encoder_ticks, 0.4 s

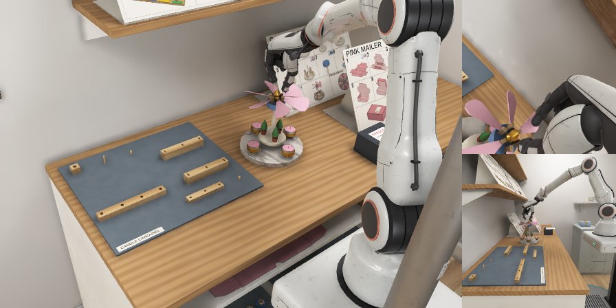R joints 29 19 99 32 29 -76, 687 -274 245, 13 -18 -98, 99 9 11, 15, tips 33 40 179, 29 90 177, 9 62 106, -14 57 93, -31 55 85. Torso joints 585. Base. Camera -215 617 898, 63 -49 -60, -59 -80 4
2383,2261,3177,2416,2375,1182,15,33,40,179,29,90,177,9,62,106,-14,57,93,-31,55,85,585,0,0,2048

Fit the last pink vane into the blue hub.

2386,2238,3188,2399,2389,1192,21,32,36,179,29,94,177,9,62,106,-14,57,93,-30,55,85,585,0,0,2048
